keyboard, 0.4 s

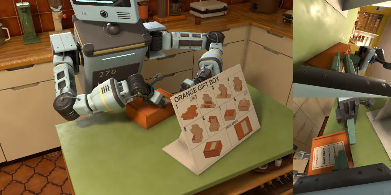R 54 674 1089, 51 70 51, 68 4 -73, 0. L 114 685 1087, -75 33 -57, -27 -94 -20, 14. Base. Camera 762, -1 51 86, 100 2 0

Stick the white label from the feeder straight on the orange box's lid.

R> a5 r4 w5
